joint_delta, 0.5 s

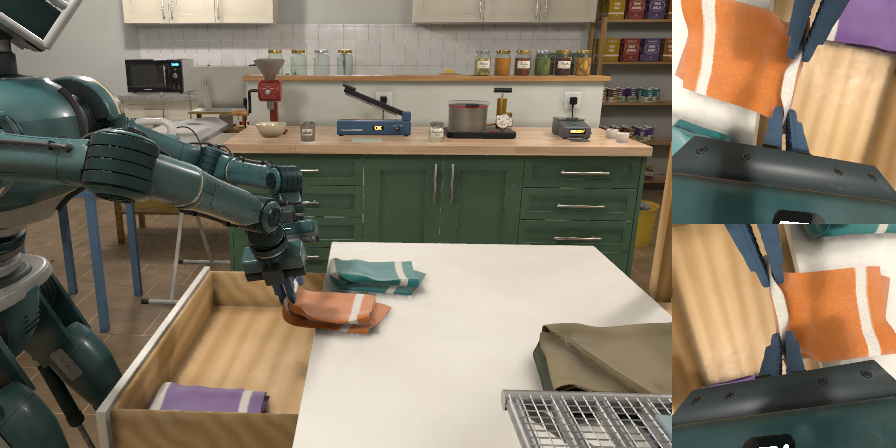R joints 92 19 -116 85 -84 39 -25, 519 3 846, 17 40 -90, 99 -6 16, 7. L joints 60 31 -68 87 71 -75 -46, 526 90 847, 13 -32 -94, -98 7 -16, 7. Torso joints 386. Base. Camera 662 -1088 1312, -4 96 -28, 100 4 0

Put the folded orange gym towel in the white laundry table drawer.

R501502469564423469584501 L458545492590461521560498 B500500500
